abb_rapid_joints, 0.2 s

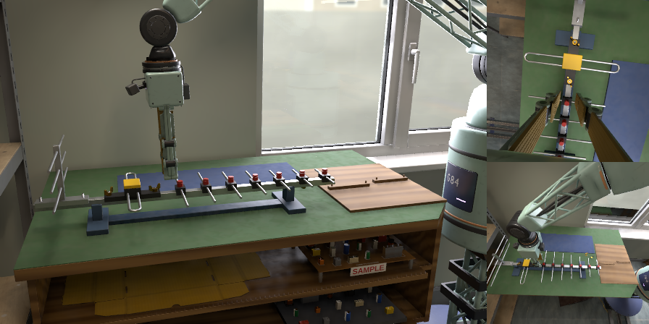R joints 4 53 78 1 51 -5, 947 -61 934, -3 1 -100, 1 -100 -1, 41. Torso joints 157. Base. Camera 1041 1078 1293, -23 -93 -29, -97 24 0
MoveAbsJ [4.1,52.6,78.1,0.9,51.1,-5.2], vmax, fine, tool0;
g_MoveTo 40.7;
Set_torso [157.1];
Set_base [0.0,0.0,0.0];

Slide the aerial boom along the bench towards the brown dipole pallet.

MoveAbsJ [3.7,52.3,78.9,0.0,48.9,-4.9], vmax, fine, tool0;
Set_base [0.1,0.1,0.0];
